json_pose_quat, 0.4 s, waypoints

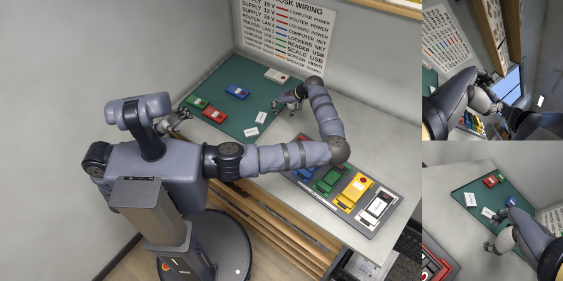R 459 -415 94, -1 0 -100, 41 91 0, 46, tips 15 17 124, 24 78 125, 6 78 125, -10 40 65, -21 39 59. L 268 -23 282, -52 -77 38, -85 41 -34, 52, tips 15 -14 124, 21 -80 125, 4 -80 125, -12 -81 122, -27 -83 109. Base. Camera -436 -342 1154, 57 18 -80, 10 -98 -15
{"right": {"position": [0.459, -0.415, 0.094], "rotation": [0.003, -0.208, -0.978, 0.001], "gripper": 0.046, "thumb": [0.015, 0.017, 0.124], "index": [0.024, 0.078, 0.125], "middle": [0.006, 0.078, 0.125], "ring": [-0.010, 0.040, 0.065], "little": [-0.021, 0.039, 0.059]}, "left": {"position": [0.268, -0.023, 0.282], "rotation": [0.648, 0.164, -0.532, 0.520], "gripper": 0.052, "thumb": [0.015, -0.014, 0.124], "index": [0.021, -0.080, 0.125], "middle": [0.004, -0.080, 0.125], "ring": [-0.012, -0.081, 0.122], "little": [-0.027, -0.083, 0.109]}, "base": [0.000, 0.000, 0.000]}

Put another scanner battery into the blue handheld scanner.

{"right": {"position": [0.494, -0.330, 0.069], "rotation": [-0.001, -0.167, -0.986, -0.001], "gripper": 0.050, "thumb": [0.015, 0.014, 0.124], "index": [0.024, 0.079, 0.125], "middle": [0.006, 0.080, 0.125], "ring": [-0.010, 0.040, 0.066], "little": [-0.021, 0.039, 0.060]}, "left": {"position": [0.268, -0.023, 0.281], "thumb": [0.015, -0.013, 0.124], "ring": [-0.012, -0.080, 0.122], "little": [-0.028, -0.084, 0.110]}}
